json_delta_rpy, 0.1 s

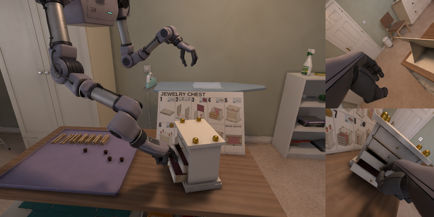R 483 -302 894, 9 6 -99, 86 50 11, 0, tips 32 78 94, 26 110 121, 5 40 64, -11 38 59, -27 36 55. L 447 299 1191, 11 6 -99, -99 8 -10, 25, tips 15 -27 124, 22 -67 125, 5 -66 125, -13 -67 122, -32 -68 110. Base. Camera 693 -829 1329, -33 88 -35, 94 34 -2

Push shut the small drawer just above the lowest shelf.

{"right": {"position": {"x": 4.5, "y": 2.3, "z": -0.1}}}
